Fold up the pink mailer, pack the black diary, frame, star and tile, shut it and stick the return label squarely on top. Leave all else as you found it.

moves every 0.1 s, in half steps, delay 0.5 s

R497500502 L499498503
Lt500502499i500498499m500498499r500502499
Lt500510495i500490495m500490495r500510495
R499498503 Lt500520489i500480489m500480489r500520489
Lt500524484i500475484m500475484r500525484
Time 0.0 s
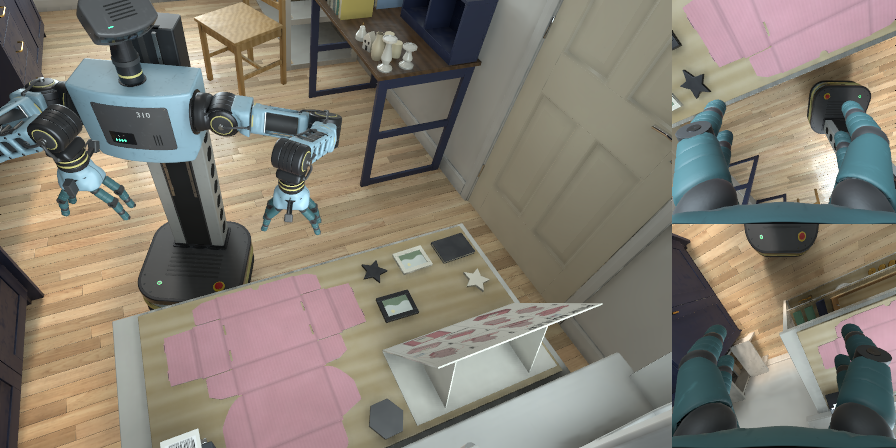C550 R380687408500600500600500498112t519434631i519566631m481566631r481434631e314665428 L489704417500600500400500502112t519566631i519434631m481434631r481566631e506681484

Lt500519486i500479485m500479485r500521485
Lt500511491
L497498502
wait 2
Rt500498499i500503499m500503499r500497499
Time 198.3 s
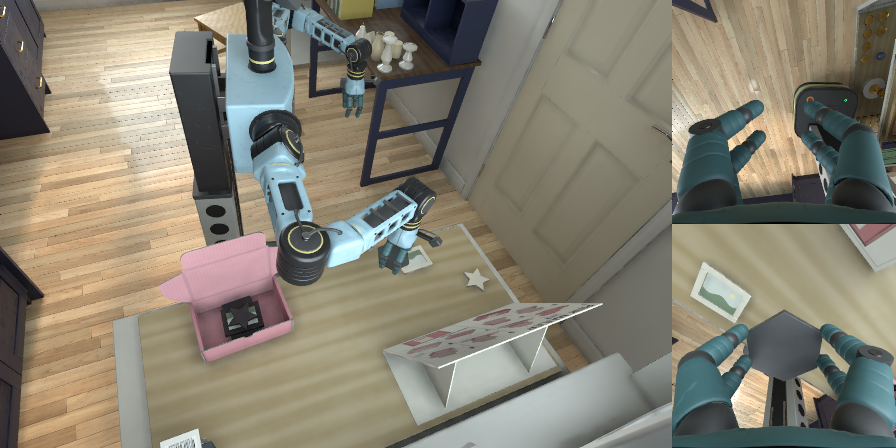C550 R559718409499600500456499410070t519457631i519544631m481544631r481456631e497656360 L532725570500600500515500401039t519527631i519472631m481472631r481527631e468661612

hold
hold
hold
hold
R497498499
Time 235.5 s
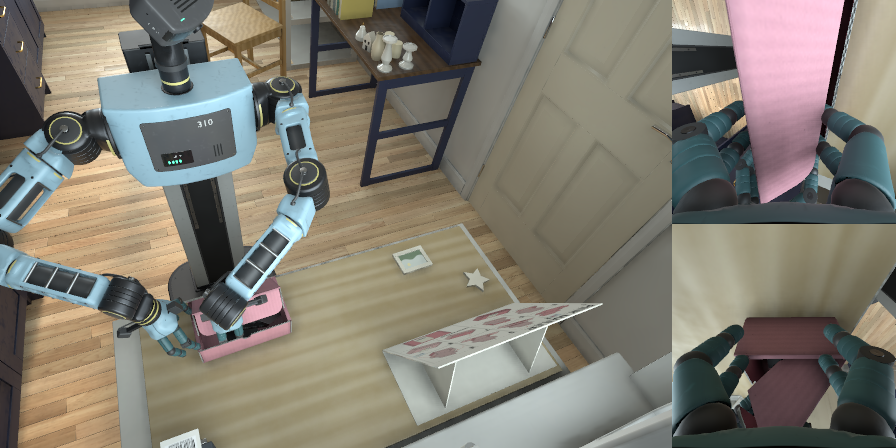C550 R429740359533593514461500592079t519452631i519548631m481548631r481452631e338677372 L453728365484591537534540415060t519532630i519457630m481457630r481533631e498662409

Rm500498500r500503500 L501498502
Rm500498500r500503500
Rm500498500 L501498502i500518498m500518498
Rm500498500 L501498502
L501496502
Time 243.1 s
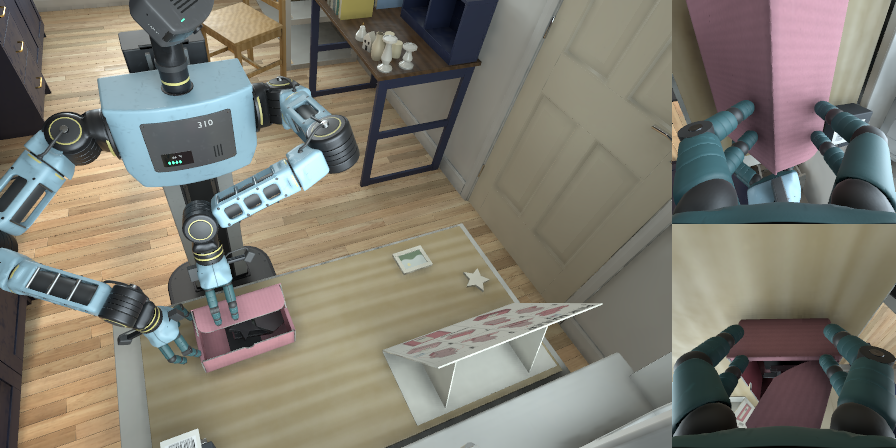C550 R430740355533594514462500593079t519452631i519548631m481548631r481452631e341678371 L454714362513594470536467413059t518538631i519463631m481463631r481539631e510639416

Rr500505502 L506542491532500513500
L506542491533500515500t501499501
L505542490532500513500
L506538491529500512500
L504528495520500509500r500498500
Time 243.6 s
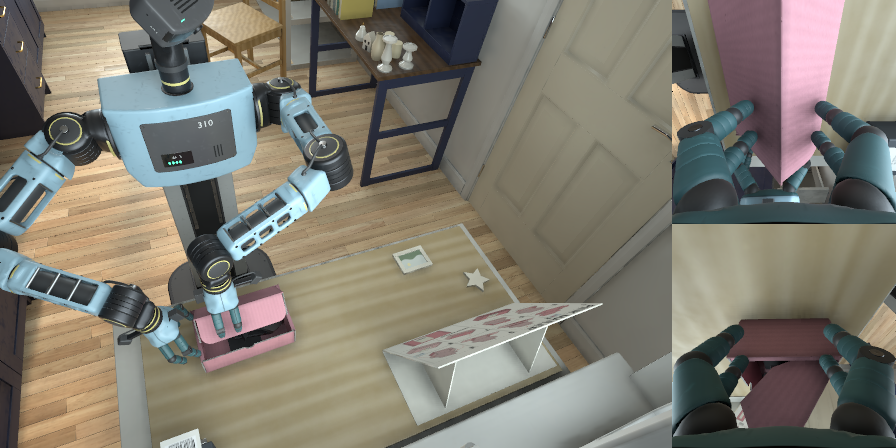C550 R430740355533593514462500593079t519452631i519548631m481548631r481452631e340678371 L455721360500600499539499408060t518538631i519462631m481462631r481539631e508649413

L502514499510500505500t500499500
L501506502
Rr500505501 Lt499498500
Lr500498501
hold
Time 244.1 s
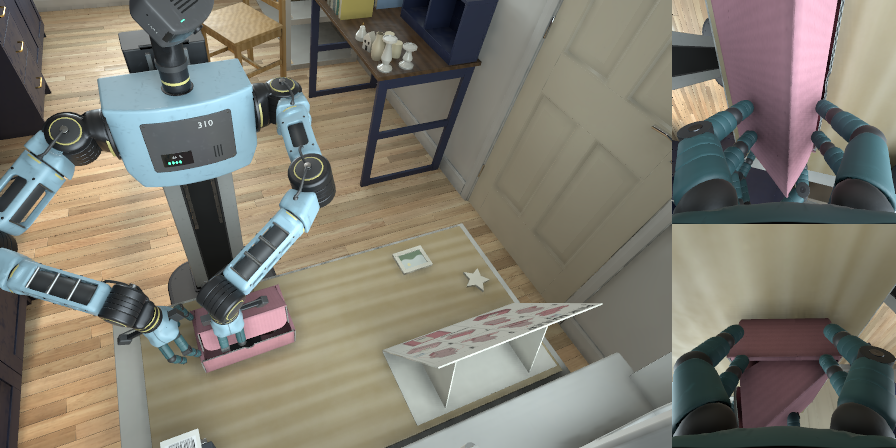C550 R430740355533593513462500593079t519452631i519548631m481548631r481452631e340678371 L456729358490597523537525411061t519539632i519462631m481462631r481539631e499659410

L501502502
L502508499t500498499r500498500
L502512496i500500501m500500501
L504512495
L504512495492500495500i500501501r500498500
L503508498477500491500
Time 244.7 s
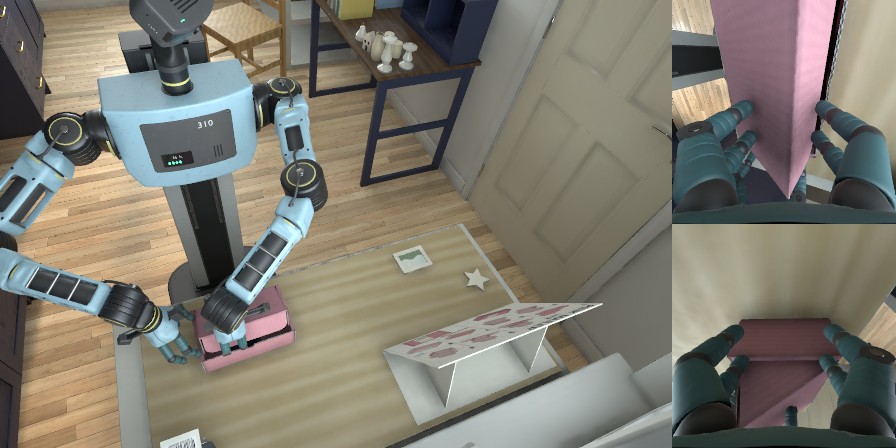C550 R430740355533593513462500593079t519452631i519548631m481548631r481452631e340678371 L456731358488595528537530412061t518539632i519462631m481462631r481538632e497662409

L503508501468500487500t500502500i500499500m500499500r500501499
L501510502465500486500m500499500
Rm500503501 L500516504464500485500t500503500r500503499e534472509
L500520507459500484500r500503500e531464508
L499524513462500484500i500503501m500503501
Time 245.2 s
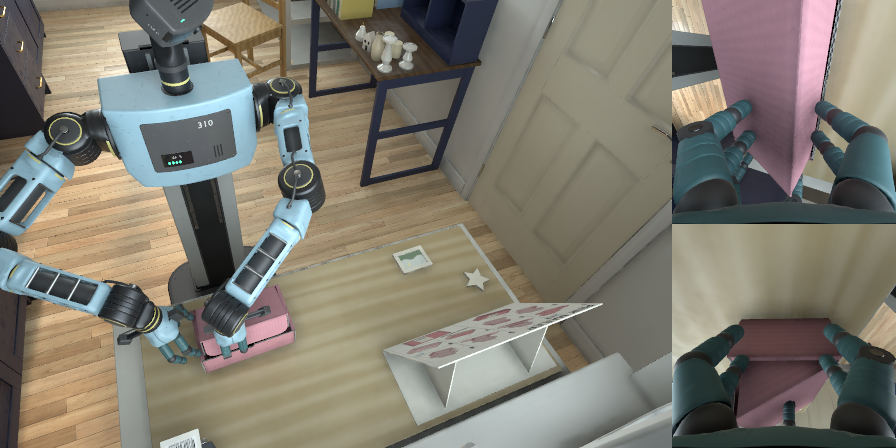C550 R430740355533593513462500593079t519452631i519548631m481548631r481452631e340678371 L456733356489596526537529412062t518538631i519460631m481460631r481539632e495663409

Rr500507500 L497534514476500492500i500504502
Rm500505500 L499538510490500495500i500506502m500505502
L502544503m500506502
Rm500506500 L504546502i500507502m500506502r500499500
R503502498500500500500r500508501 L503502498500500500500t500499501i500506503
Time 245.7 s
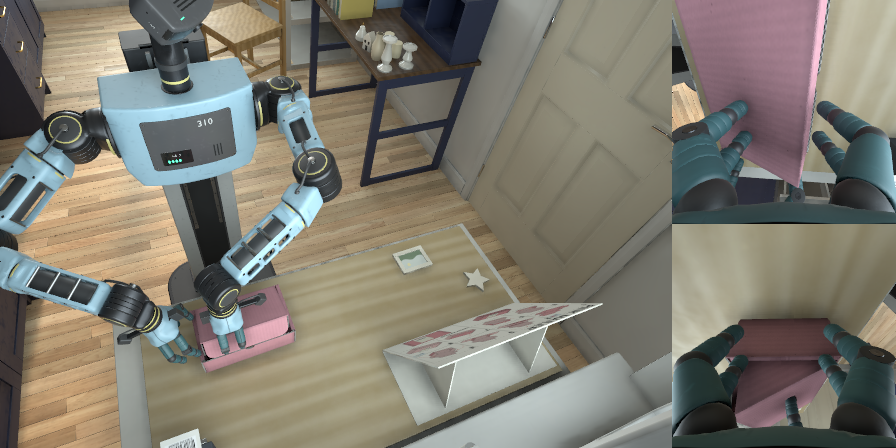C550 R430740355533593514462500593079t519452631i519548631m481547631r481451631e341678371 L456732357499600502538503408069t518540631i519455630m481455630r481540631e503656411

Rm500506501 Li500507503m500506503
Rm500506500 Lt500497501m500506502
Rm500503500 Li500508502r500497501
Rm500501500 Lt500498500i500509501m500508501
Rr500504501 L502506499496500498500t500499500i500506500m500506500r500498500
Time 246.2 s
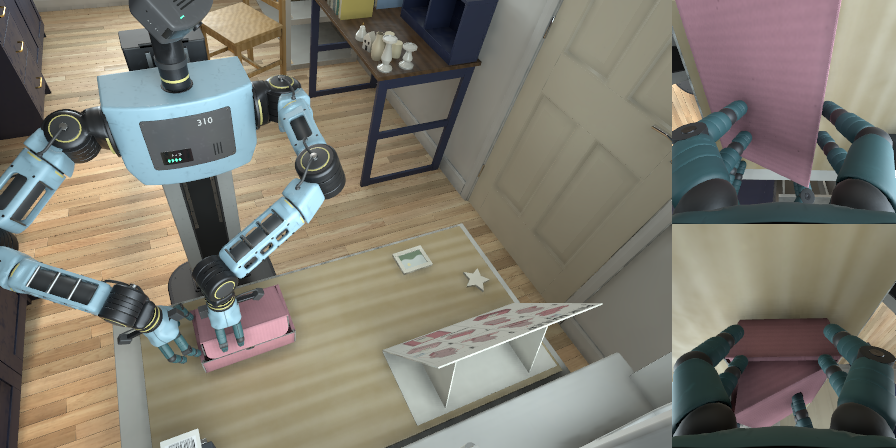C550 R430740355533594514462499593079t519452631i519548631m481547631r481451631e341677371 L455733359499600500538500407071t518543630i519456630m481456630r481543631e505654411

R502512503m500499500 L506502494507500503500t500501500i500502499m500503499r500500499
R503520505m500498500r500503501 L508496490519500507500m500502499
R503522505m500497500 L506496491521500508500m500503499r500501500
R503522505m500496500r500502501 L502498499519500507500i500503500m500504500
Rm500495500 L499504506513500506500i500504500
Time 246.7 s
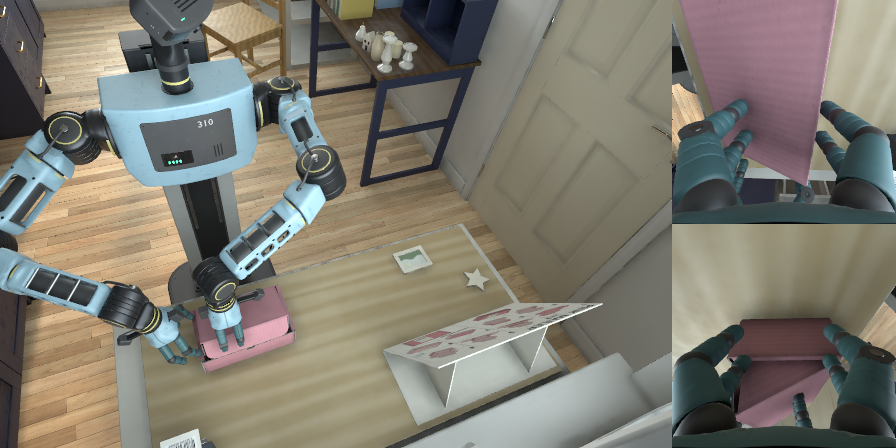C550 R430740355533593514463500593079t519452631i519548631m481552632r481454631e340677371 L455732358499600502538502407070t518543631i519456632m481457632r481543631e505654412

Rm500494500r500501501 L498508508513500506500t500494500i500509500m500509500r500488500
Rm500493501 L500508507510500505500i500508499
Rm500492501r500500501 L500508504509500504500t500493500m500507499
Rm500491501 L500512504509500504500t500494500r500489500
Rm500490501r500499501 L501516502509500504500
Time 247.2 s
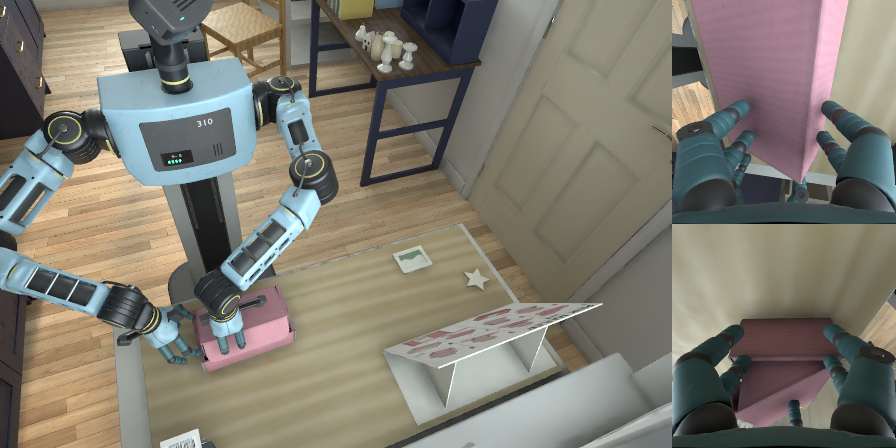C550 R430740355535593513463500593079t519452631i519548631m481553631r481455631e340677371 L456731357495599513537514408071t518545631i519458631m481459631r481545631e502657410

Rm500489502 L501520502
Rm500489502r500499502 L501520502503500501500
Rm500488502 L501516502499500498500
Rr500498502 L501514502
Rm500487502 L501512502499500498500
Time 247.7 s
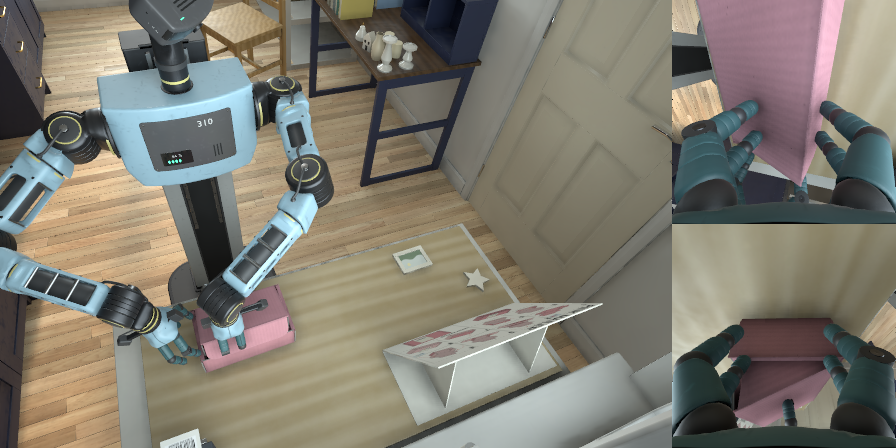C550 R430740355535593513463501593079t519452631i519548631m481553630r481454631e340677372 L456732358491598520537522410060t518542631i519466631m481468631r481542631e499659410

Rm500487502 Lm500502500
Rm500486502 Li500502500r500491500
L500510504m500502501
Rm500486502r500498501
Rm500485502
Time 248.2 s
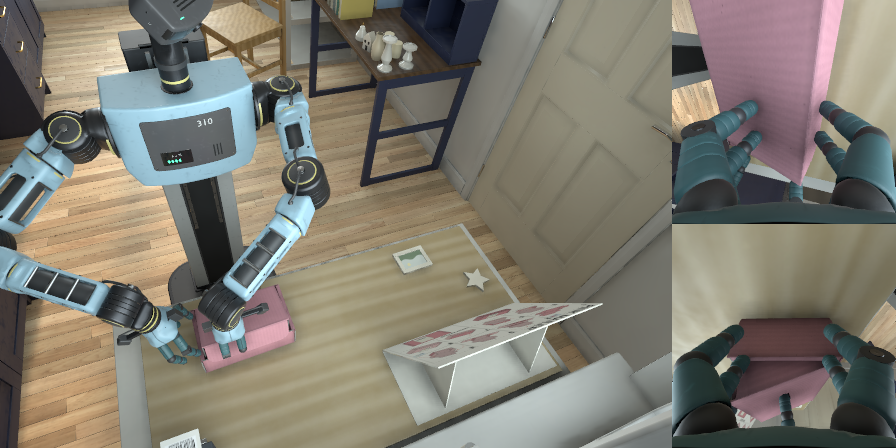C550 R430740355535593513463501593079t519452631i519548631m481551630r481453631e340677372 L456734357491597521537523410060t518542631i519466630m481467630r481542631e498661409

L502506503496500498500
Rm500484501r500498500 L504498500491500496500
L506490498487500494500
Rm500484501 L507480500483500492500
Rm500484501 L505476504483500492500m500502500
Rm500484501 L502474506487500494500t500499500i500499501m500501500r500496500
Rm500483501 L499478510492500498500t500501500i500497501m500499500r500498500
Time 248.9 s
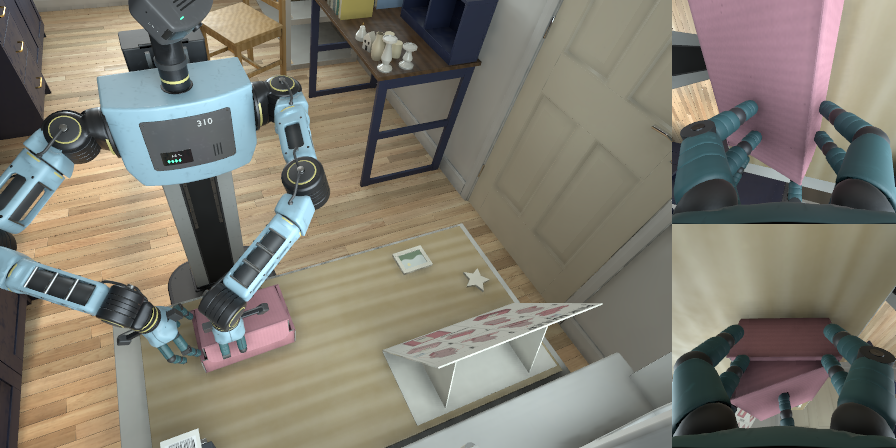C550 R430740355535593514462500593079t519452631i519548631m481550631r481452632e340677372 L456734357491598520537522410060t518542631i519466630m481467630r481542631e498661409

L499486510497500499500t500502500i500496500m500498500r500499500
L499492510503500501500t500503500i500496500m500496500r500501500
L498500511507500503500i500496500
Rm500482501 L498506511507500503500t501500500i500499500m500499500r500498500
L498512511507500503500t500495500i500505500m500505500r500491500
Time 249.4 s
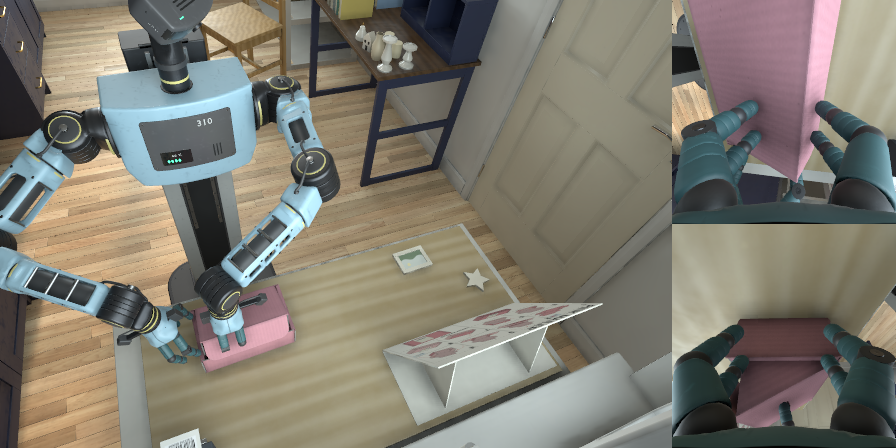C550 R430740355535593514462500593079t519452631i519548631m481550631r481452631e340678372 L456729357496599510538510408057t518539631i519466631m481467631r481538631e503656411

L499512510
Rr500499501 L500510507t500493499i500508499m500507499r500488499
Rm500481501 Lt500492500i500507499m500507499r500488499
Lt500491500i500508499m500508499r500486499
Lt500490500i500509499m500509499r500485499
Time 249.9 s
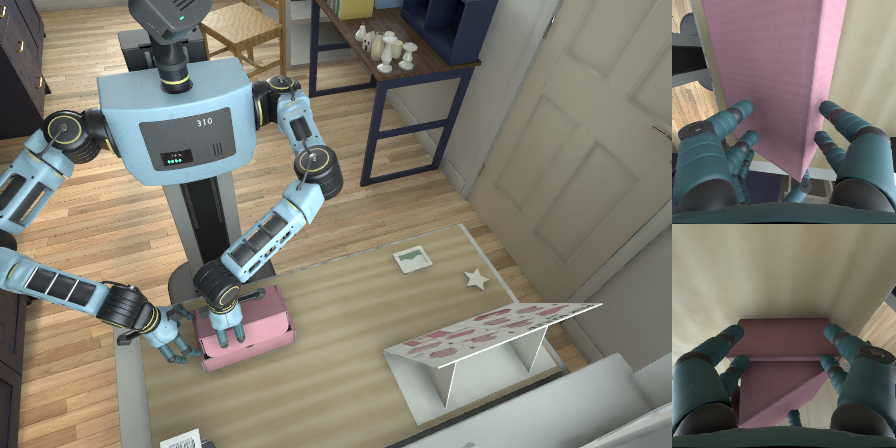C550 R430740355535593514462500592079t519452631i519548631m481549631r481452631e340678372 L455728359495599511538512408065t519543631i519462631m481464631r481542631e504654411

Lt500493499i500506499m500506499
Rm500480501 Lt500496500i500501500m500502500r500492499
Lt500499500i500498500m500499500r500496499
L503504501t500501501i500497501m500498501r500497500
L502506499t500501500i500496501m500497501r500498500
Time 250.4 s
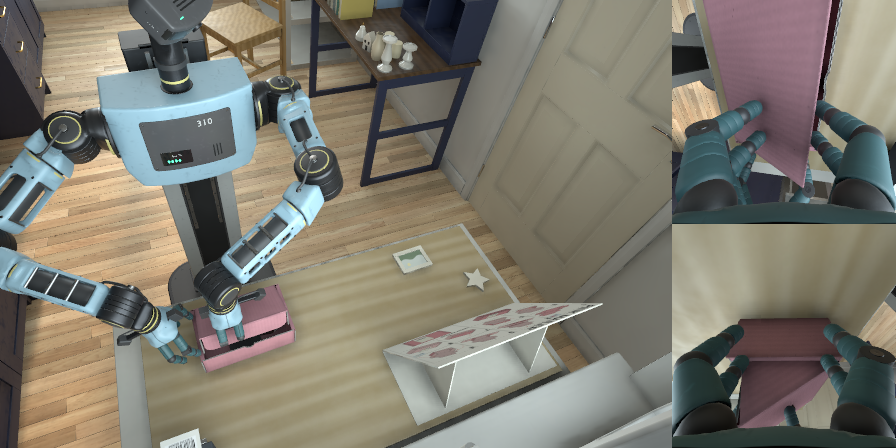C550 R430740355535593514462500592079t519452631i519548631m481549631r481452631e340678372 L455729360495599512538513408047t519535631i519472630m481473630r481534631e504655411

L501510497504500502500t500501500r500498500
Rr500499502 L501516494507500503500i500497500m500497500r500498500
L502520492509500504500r500498500
Rm500480500 L504522491512500504500i500498500
Rr500499501 L504524491512502504500
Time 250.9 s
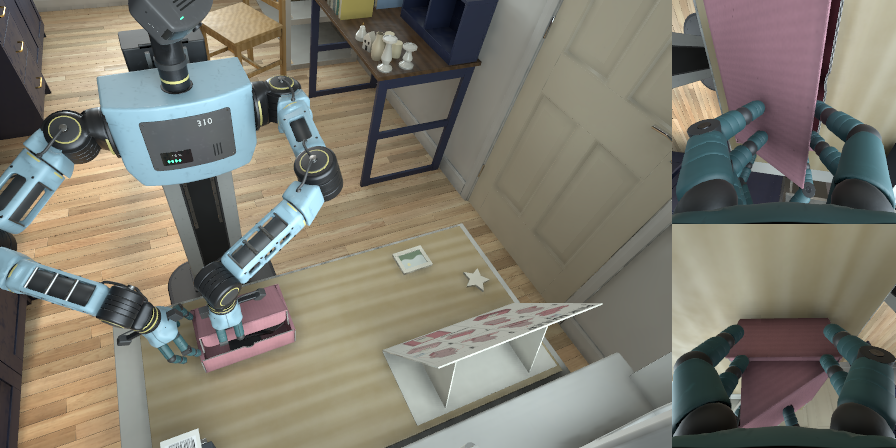C550 R430740355535593515462500592079t519452631i519548631m481549631r481452631e340678372 L455729360495599512538513408043t519532631i519473630m481474630r481532631e504655411

L505522492510502505500t500499500
L502518496i500499500
hold
Rm500484501 L500508500500500500500t500499500
Rm500485501
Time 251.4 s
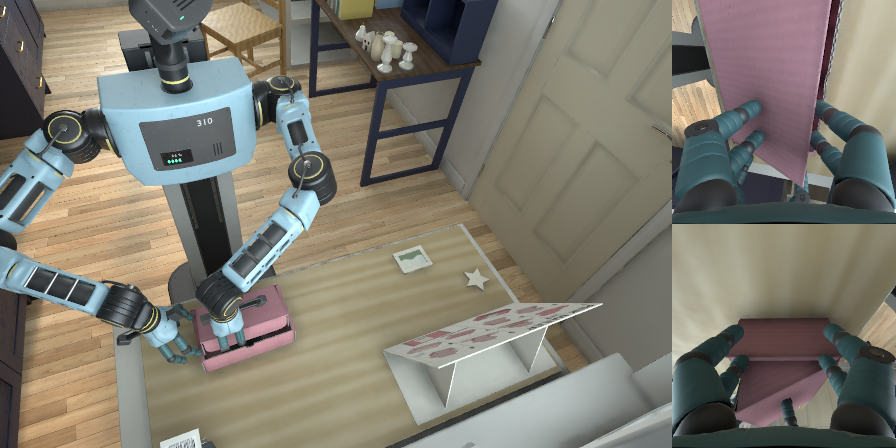C550 R430740355535593514462500592079t519452631i519548631m481548631r481452632e340677372 L455732359493598517538518409049t519535631i519469631m481471631r481534631e501658410

hold
Rm500486501r500499500 Lr500497500
L503504498497500499500t500499500r500498500
Rm500487502 L506502494493500497500t500501500m500499500r500501500
Rm500487501 L508502490490500495500t500502500i500497500m500497500r500502500
Rm500488501r500499500 L509504487487500494500t500504500i500496500m500496500r500504500
Rm500488501 L509506487483500492500t500505500i500493500m500492500r500505500
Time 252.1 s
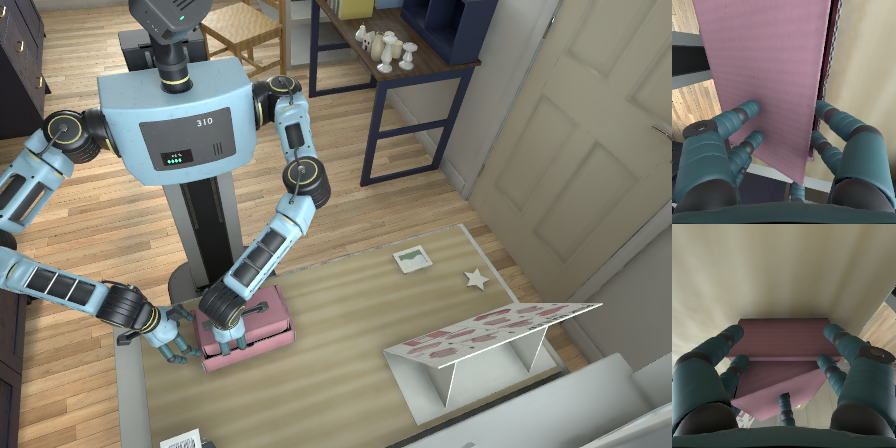C550 R430740355535593514462500592079t519452631i519548631m481545631r481452632e340677372 L456734358491597522537523410052t519536631i519468631m481470630r481535631e498661409

Rm500489501 L510508486479500492500t500503500i500493501m500491501r500504500
L508510490472500489500i500494501m500492501r500502500
Rm500490501 L505512497465500486500t500499500i500498501m500496501r500499500
Rr500500501 L500512507462500484500t500497500i500506500m500506500r500495500
Rm500490502 L496510517459500484500t500493499i500515499m500516499r500489499
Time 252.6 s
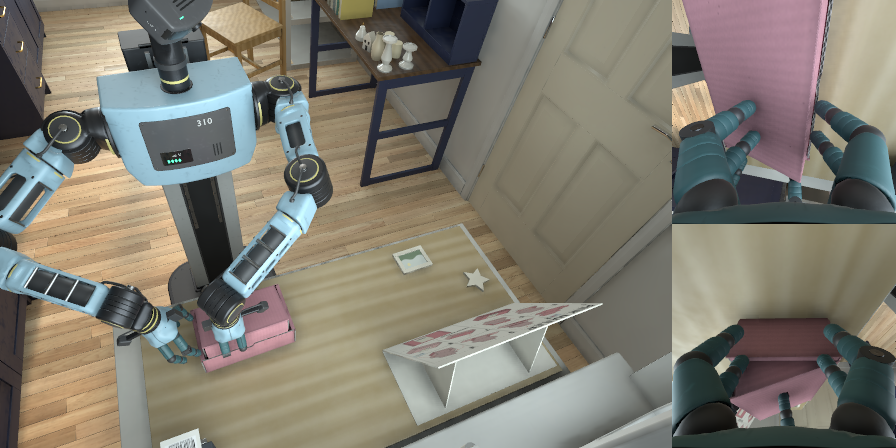C550 R430740355535593515461500592079t519452631i519548631m481546631r481452631e340678371 L456734356493598517538518409058t519538631i519464631m481465630r481538631e499660410

Rm500491502 L494508520468500487500t500488498i500523496m500524496r500480497
L492508524t500501500i500500499m500499500r500502500
Rm500492501 L495514515504502502500i500495500
L500518507524502511500i500487502
Rm500493501 L502522503526500512500i500487502m500486501
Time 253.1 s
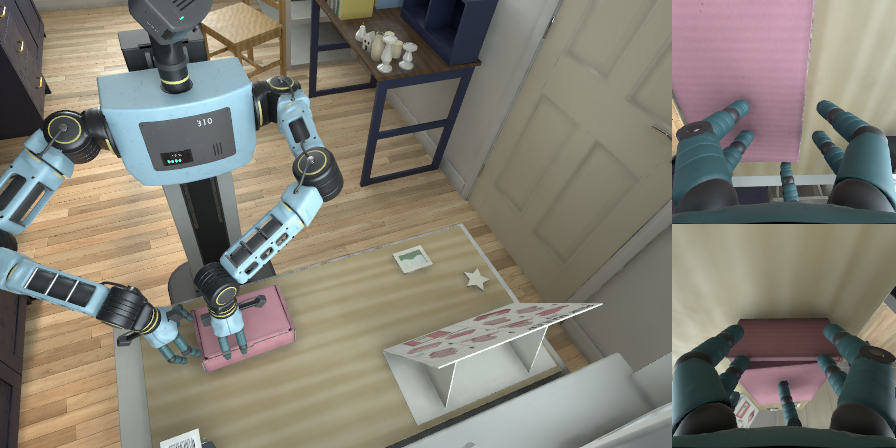C550 R430740355534593515461499592079t519452631i519548631m481546631r481452631e340678371 L457736355502600496539495408067t519540631i519458632m481458631r481540631e504655411

Rr500499501 L502522503519500507500i500486502m500485501
Rm500493501 L501520502i500485502m500484501
Rm500493501 Li500483502m500485502
R500504500m500494501 L500500504i500482501m500485501
R493482497 L502476506i500481501m500485501
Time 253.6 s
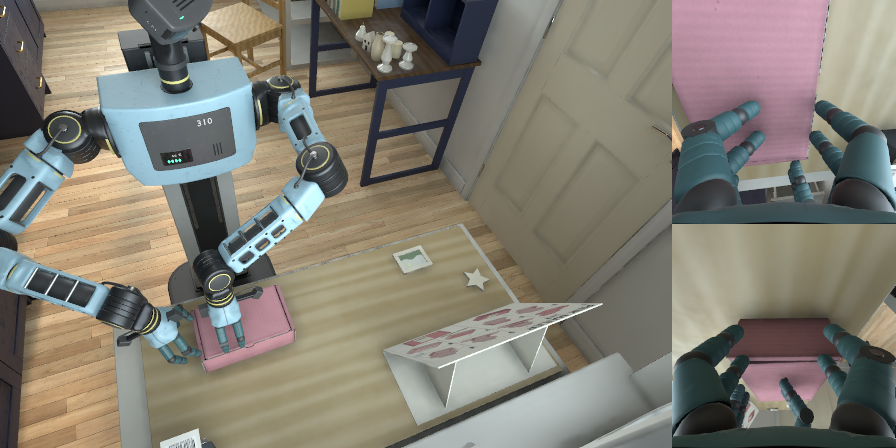C550 R430740355534593515461500592079t519452631i519548631m481546631r481452631e340678371 L456737358504599490538489408054t519539631i519468630m481470630r481538631e506652412

R476458489 L516446511i500483500m500488500e525456513
R457434485m500499500 L536416520i500498500m500501500
R455442488m500505499r500500499 L538424523i500508500m500507500
R473466496m500506499 L525454517i500510500m500509500
Li500508500
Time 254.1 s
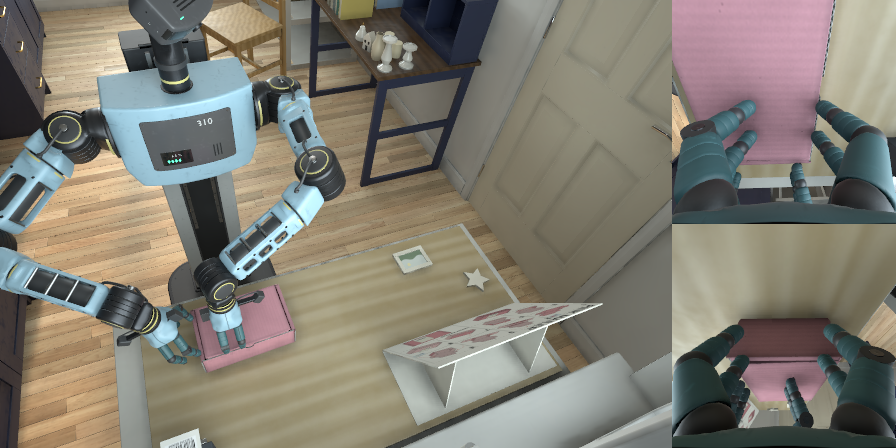C550 R430740355534593515461500592079t519452631i519548631m481546631r481452631e340678371 L456737358502600496538496408059t519539631i519464631m481462631r481539631e505655411

R499498498
Lm500502500
L500500504
hold
R502498499498494501500t500509500i500493499m500492499r500509500 L504500507499500503500t500492500i500508500m500508500r500492500
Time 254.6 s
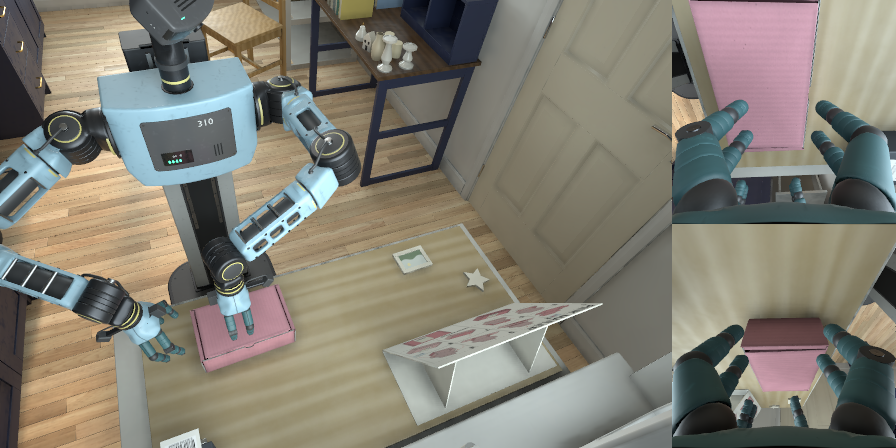C550 R423730352533593514462499593079t519452631i519548631m481546632r481452631e335672373 L461724361502600494538494408066t519539631i519458631m481458631r481539631e512646415

R506492487495472503500t500513500i500489499m500489499r500513500 L516504506498500508500t500488500i500511500m500512500r500488500
R513486473487448506500t500513500i500489500m500489500r500513500 L531508511499500513500t500488500i500512500m500512500
R519478459481420507500t500512500i500488500m500488500r500512500 L546512516495500518500i500512500m500511500r500489500
R524474452476402511500t500512500i500488500m500488500r500512500 L556512521495500522500t500494500i500506500m500506500r500494500
R523470447474392512500t500512500i500488500m500488500r500512500 L562514522493500523500t500498500m500502500r500498500
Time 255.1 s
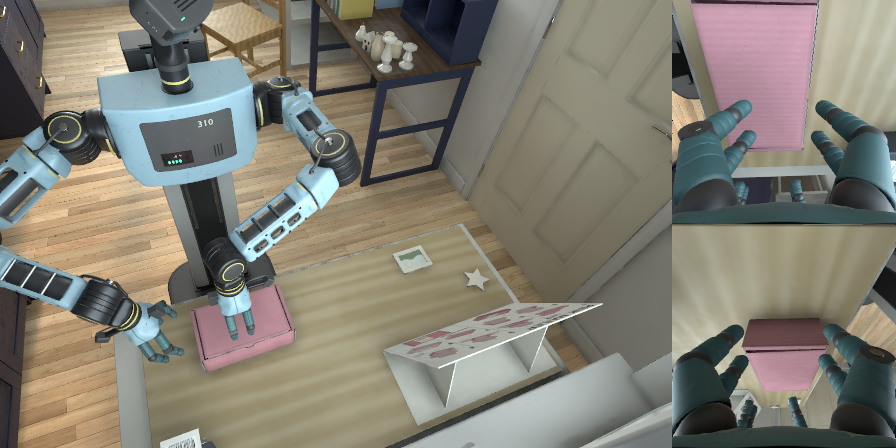C550 R423730352533593514462499593079t519452631i519548631m481547631r481452631e334672373 L461724361502600495538495408063t519539631i519460631m481461631r481539631e512646415

R522470446473388513500t500505500i500489500m500490500r500511500 L562514522494500525500t500492498i500510497m500510497r500490497
R522470446471388511500t500504500i500495500m500495500r500505500 L560516523494500525500t500498499i500504499m500503499r500496499
R521468444471386511500i500495500m500496500r500504500 L560516523494500525500t500499500i500501500m500501500r500499500
R521468444471386511500t500505499i500495499m500495499r500505499 L560518523494500525500
R521472447470388512500t500501500i500499500m500499500r500501500 L560522523495500522500
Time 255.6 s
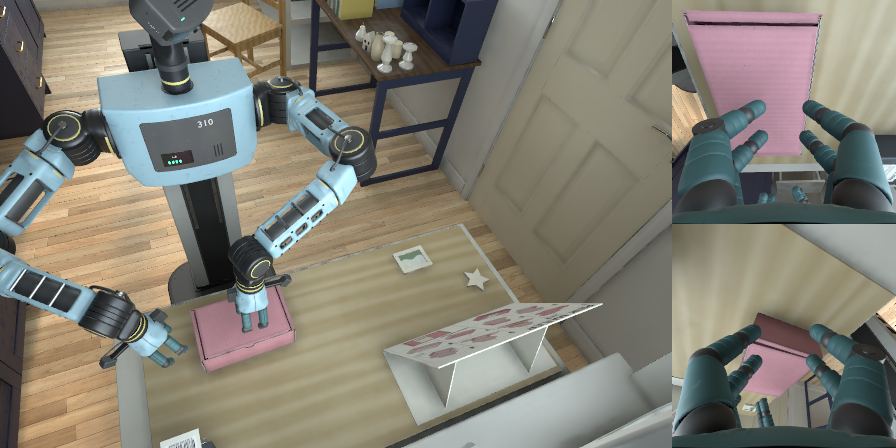C550 R426727344520597517422505563043t519472631i519532631m481531631r481469631e344672368 L469726363491599492539496408035t519525631i519474632m481475631r481525631e521647421

R521486447460390519500i500499500m500499500 L556528521
R521498447450390522500 L547536518
R519506445442390525500 L532546513
R517508444441390526500 L517552508500500500500
R517508444440390524500 L506544506
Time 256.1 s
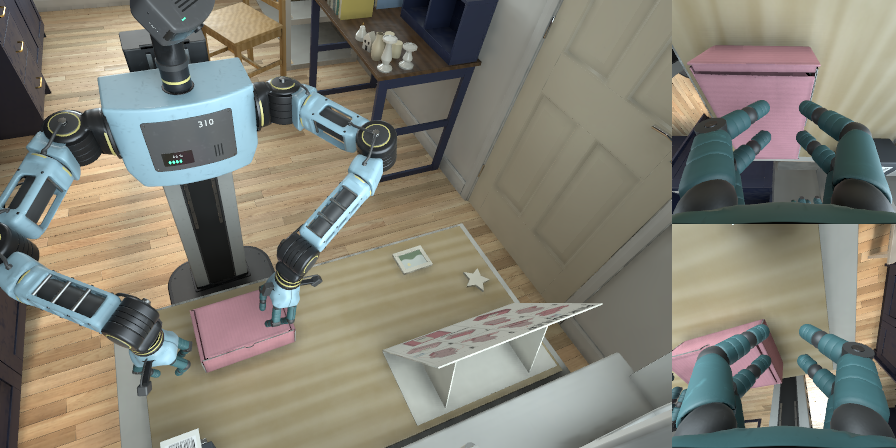C550 R430720331502600506402503481027t519479631i519522631m481522631r481478631e359667362 L482730368472595488539499408029t519523631i519478631m481478631r481522631e535653435

R515508445440390524500 L500532504
R515510445440390524500 L499526506
R516512447444394524500
R514512455454412520500
R511508469466436514500 Lr500500502
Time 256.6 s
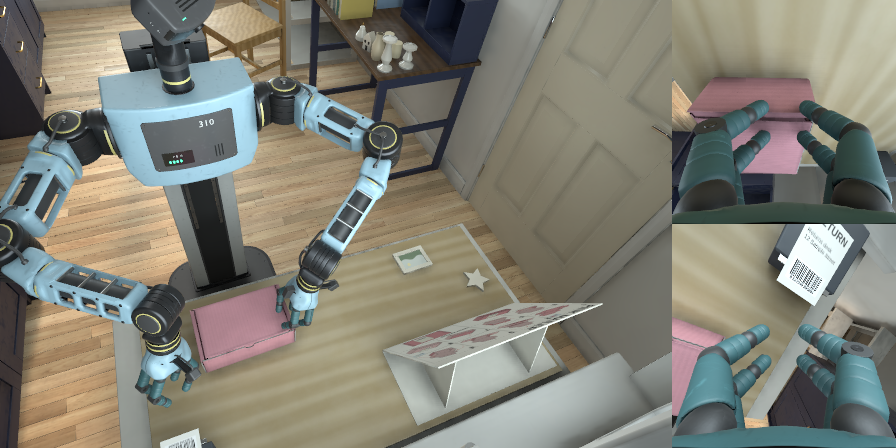C550 R435720318496594466448469420028t519478631i519522631m481522631r481478631e365663361 L490738371468594487539500408030t519523631i519477631m481477631r481522631e540658442

R506504484480464506500 L500524504m500499502r500501502
Lm500499502
Lr500501503
R502502499500498500500
hold
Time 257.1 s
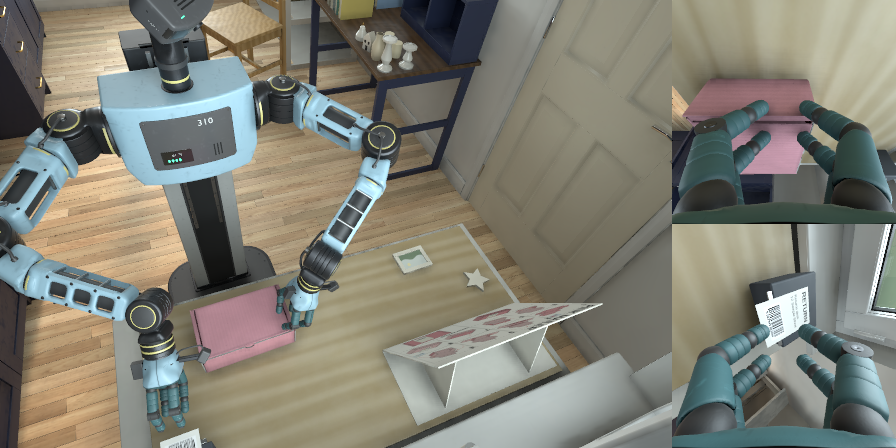C550 R438722306519575436518434427028t519478631i519522631m481522631r481478631e357663362 L490739371467593485539499408030t519523631i519477631m481478630r481523630e540659442

Lr500502503
Lm500499502
R502516499 L499522506
R501538497 L499518506r500503502
R500568493499502498500e514524500 Lr500503502
R499590491 Lr500503502
